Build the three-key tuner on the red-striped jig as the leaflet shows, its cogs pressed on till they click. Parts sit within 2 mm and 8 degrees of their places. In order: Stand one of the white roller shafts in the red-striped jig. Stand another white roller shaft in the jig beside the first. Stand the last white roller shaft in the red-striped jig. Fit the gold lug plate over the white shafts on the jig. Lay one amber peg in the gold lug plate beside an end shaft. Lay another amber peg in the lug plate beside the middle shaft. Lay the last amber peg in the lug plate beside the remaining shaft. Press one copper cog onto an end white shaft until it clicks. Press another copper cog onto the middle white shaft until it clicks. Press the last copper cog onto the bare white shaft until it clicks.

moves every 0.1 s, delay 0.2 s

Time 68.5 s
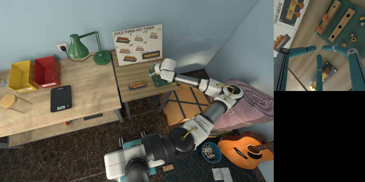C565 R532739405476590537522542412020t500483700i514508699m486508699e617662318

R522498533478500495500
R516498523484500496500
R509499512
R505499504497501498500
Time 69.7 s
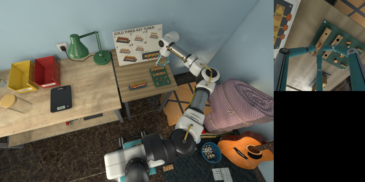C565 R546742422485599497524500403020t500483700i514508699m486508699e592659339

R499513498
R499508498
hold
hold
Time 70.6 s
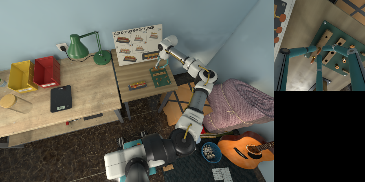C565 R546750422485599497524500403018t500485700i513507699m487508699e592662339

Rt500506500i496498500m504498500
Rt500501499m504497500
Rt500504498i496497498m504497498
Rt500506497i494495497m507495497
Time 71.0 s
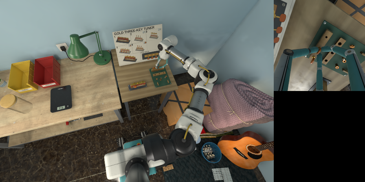C565 R546750422485599497524500403009t500491700i510506700m490506700e592662339

R500497498i495496497m506496497
R499489499
R499479499i496496498m504496498e500491500
R499469498t500505499i497496499m501497499e500486502
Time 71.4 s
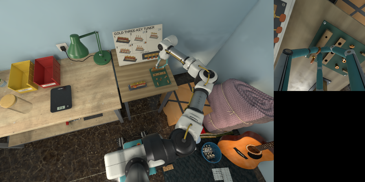C565 R547749421485599497524500403006t500491699i508506699m493505699e592662339

R499463496501500500500i498497499m500497499
R500466490507500501500
R501473483515500503500i498496499
R503482475523500506500
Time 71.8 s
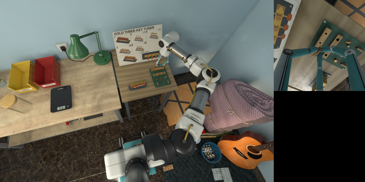C565 R547740421485599498523501403006t500490700i508506699m492506699e593658338

R503489470528500508500t500506498m501496499
R502494467531499509500i497495498m502496499
R500496466532499509500
R499497467531499509500
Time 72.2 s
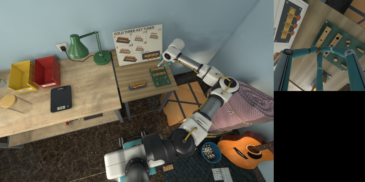C565 R547734416479595525522530407006t500490700i508506699m492505699e611657324

R498497468530499508500m502496499
R498498472526499508500
R498498476523499507500
R498499479520499506500
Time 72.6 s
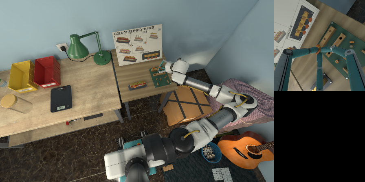C565 R547732408472577558518563425006t500490700i508505698m492505699e627660302

R498499481519499505500
R499500481518499505500i498494498m501496499
R499501482517499505500
R499501482517498504500
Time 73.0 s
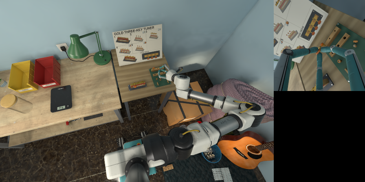C565 R547730402467558575514581443006t500490700i508505698m492505699e632660290

R499501482518498504500
R499501479522499505500
R498500477524499507500t500507497i498495499m500495499
R496499479523498507500
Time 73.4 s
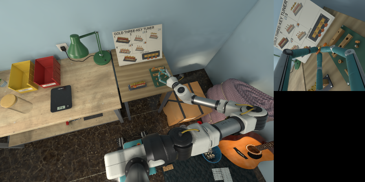C565 R547730397465540585510592461006t500490700i509505698m492505699e634659286

R496498483518498506500t500506498i499496500m500496500
R497498489511498503500i499497500m500497500
hold
hold
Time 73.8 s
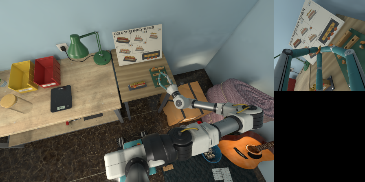C565 R547729391462515591504599485007t500490699i509505699m492505699e633662287

hold
hold
R491503493502500500500
R481508487503500499500
R468515478505499498500
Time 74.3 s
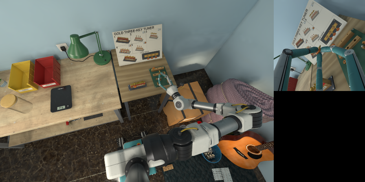C565 R546729390461512591503599488007t500490700i509505699m492505699e633663288

R459519473506499498500e485528527
R454522469507498497500e479535531
R452522468507498497500e475539531
R452523467507498497500
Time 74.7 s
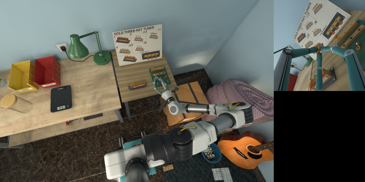C565 R535734383460508591506600494007t500490700i509505699m492505699e629670294

R452523467507499497500
R454523468507499497500
R457521471507498497500
R466517479505498498500
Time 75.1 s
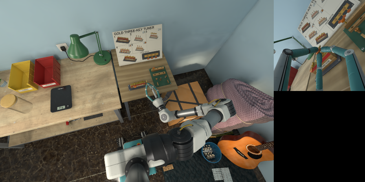C565 R518742372459502591509600502007t500490700i509505699m492505699e620684305

R475512488504499498500e480521509
R485508499
R491505504
R496502505
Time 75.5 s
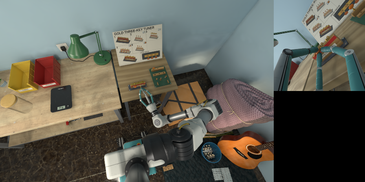C565 R507748366457497590512599509007t500490700i509505699m492505699e611698309

R498500502
hold
hold
R499499499
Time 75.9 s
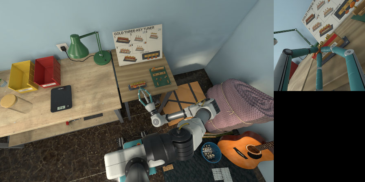C565 R506749367457497590512599509007t500490700i509505699m492505699e608699311

R499499500499500500500
R499499501
R498498503
R498498504
R498498505
R498499505
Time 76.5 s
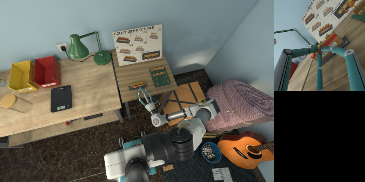C565 R506750368457498590512599508007t500490700i509505699m492505699e608699311

R498499505
R497499505
R497499505
R498499505
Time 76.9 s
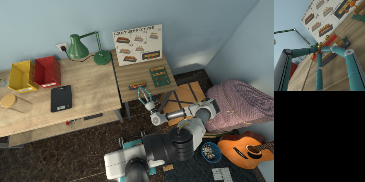C565 R505750370457498590512599508007t500490700i509505699m492505699e608699311

R498499505
R498499504
R498499504
R498499503
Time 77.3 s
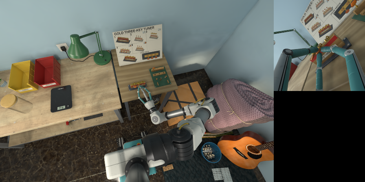C565 R505750372457498590512599508007t500490700i509505699m492505699e608699312

R498499503
R499499499i497495498
Rm501496499
hold
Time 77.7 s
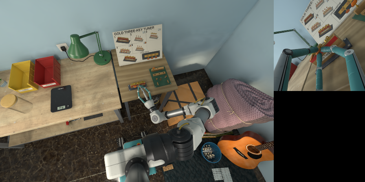C565 R504750374457498590512599508007t500490700i509505699m492505699e607699313

Rt500507498
hold
hold
Rt500505498i499497499m500497499
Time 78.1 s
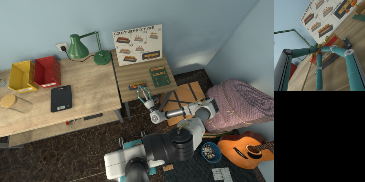C565 R505750373457498590512599508006t500490700i508505699m492505699e607699312

R500499497
R500499496500501500500
R499499496501504500500
R497499497503506500500
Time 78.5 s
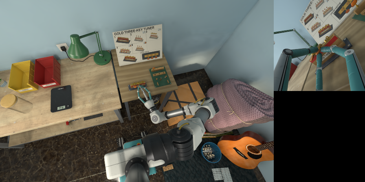C565 R505750373457498590512599508007t500490699i508505699m491505699e607699312

R496499499503505500500
R497499501
R499499503
R498499503
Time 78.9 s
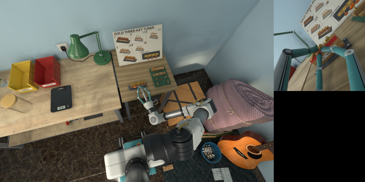C565 R504750373462496592513599510007t500490699i508505699m491505699e605702312

R498499503
R498499503
hold
hold
